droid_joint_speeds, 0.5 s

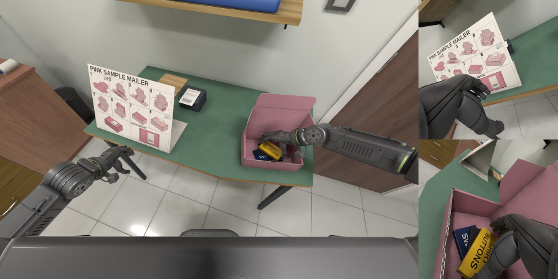R joints 57 66 -89 96 93 -29 -25, 475 -266 841, -5 5 -100, 69 72 0, 81, tips 13 -15 100, 18 94 102, 3 93 104, -11 93 101, -23 85 88. L joints -34 52 10 136 30 -51 41, 376 286 912, 13 -19 -97, -99 -4 -13, 52, tips 13 -7 104, 17 -73 105, 3 -71 105, -10 -71 102, -23 -68 92. Torso joints 780. Base. Head 0 56. Camera 124 0 1438, 56 0 -83, 0 -100 0

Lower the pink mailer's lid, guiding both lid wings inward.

[-0.22, 0.47, 0.19, 0.15, 0.89, 0.02, -0.60, 0.00, 0.003, -0.006, -0.001, 0.000, 0.006, -0.004, 0.000, 0.011, -0.005, 0.000, 0.011, -0.005, 0.000, 0.019, -0.013, 0.72, -0.26, -0.58, -0.19, 0.13, -0.16, 0.03, 0.62, 0.000, -0.007, 0.000, 0.000, 0.012, 0.000, 0.000, 0.014, 0.000, 0.000, 0.013, 0.000, 0.000, 0.006, 0.000, 0.000, 0.000, 0.000, 0.000, 0.00, 0.00]
